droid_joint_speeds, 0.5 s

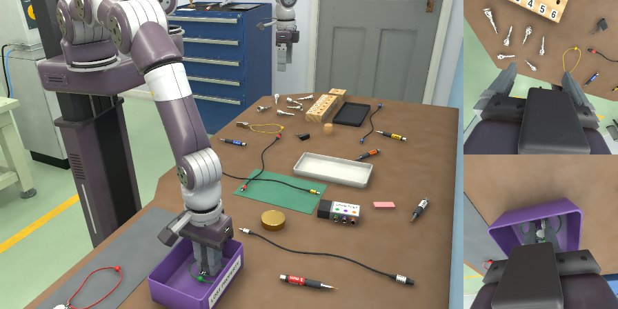R joints 34 72 17 61 1 30 -113, 454 -457 20, 0 1 -100, 98 -20 0, 19. L joints 28 36 18 95 0 31 -28, 427 378 199, 0 0 -100, 0 -100 0, 94. Torso joints 802. Base. Camera 706 -974 577, -31 82 -48, 94 32 -5

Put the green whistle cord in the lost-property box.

[0.00, 0.00, 0.00, 0.00, 0.00, 0.00, 0.00, 0.62, 0.00, 0.00, 0.00, 0.00, 0.00, 0.00, 0.00, 0.00, 0.000, 0.000, 0.000, 0.000]
